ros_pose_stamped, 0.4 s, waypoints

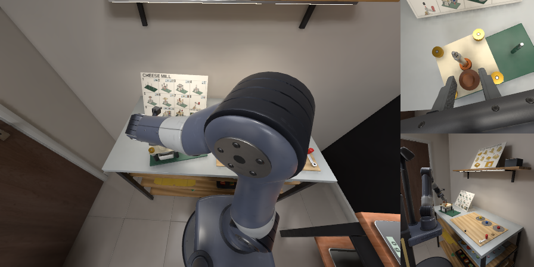R 378 352 189, 50 6 -86, 13 -99 0, 40. Base. Camera 16 157 679, 62 2 -78, 3 -100 0
pose: {position: {x: 0.3783, y: 0.3521, z: 0.1889}, orientation: {x: -0.963, y: -0.062, z: -0.261, w: 0.016}}
gripper: {position: 0.0404}
base: {forward: 0.0000, left: 0.0000, turn_left: 0.000}

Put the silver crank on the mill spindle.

pose: {position: {x: 0.3741, y: 0.2812, z: 0.2049}, orientation: {x: -0.965, y: 0.026, z: -0.261, w: -0.008}}
base: {forward: 0.0000, left: 0.0001, turn_left: 0.000}
